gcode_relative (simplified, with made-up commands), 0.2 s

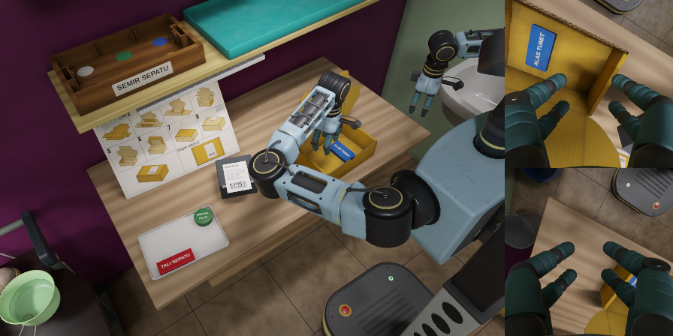R 381 -270 936, 0 0 -100, -50 87 0, 30, tips 19 -23 131, 19 23 131, -19 23 131, -19 -23 131. L 444 54 912, 1 -1 -100, -47 88 -1, 49, tips 18 33 131, 19 -32 131, -19 -32 131, -19 32 131. Base. Camera -137 624 1786, 56 -29 -78, -52 -85 -5

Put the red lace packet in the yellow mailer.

T1 G91 G1 X0.0 Y0.0 Z0.0 A0.0 B0.0 C0.0 S30.4
T2 G91 G1 X-6.7 Y52.6 Z-0.3 A0.3 B-0.2 C5.4 S49.5
